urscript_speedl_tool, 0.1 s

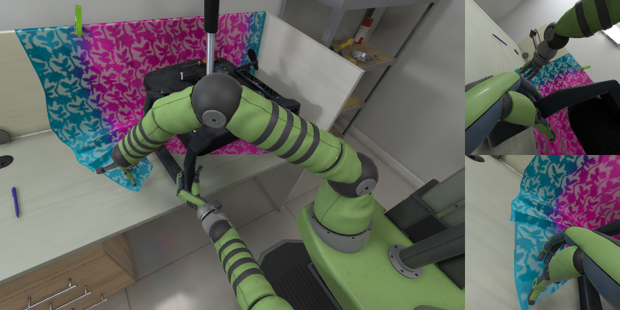R -323 747 495, 2 100 -3, -52 3 86, 60, tips 15 3 145, 24 78 144, 6 79 144. L -75 646 469, -4 0 100, 100 0 4, 17, tips 15 -15 149, 22 -52 141, 5 -42 140. Camera 785, 8 76 65, 99 -11 0

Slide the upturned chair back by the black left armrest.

speedl(in_tool([0.000, 0.000, 0.000, 0.00, 0.00, 0.00]), a=5) # right
rq_move(125) # right
set_thumb([0.000, 0.000, 0.000]) # right
set_index([0.000, 0.000, 0.000]) # right
set_middle([0.000, 0.000, 0.000]) # right
speedl(in_tool([0.000, 0.000, 0.000, 0.00, 0.00, 0.00]), a=5) # left
rq_move(246) # left
set_thumb([-0.003, 0.010, -0.003]) # left
set_index([0.000, 0.000, 0.000]) # left
set_middle([0.001, -0.014, 0.009]) # left
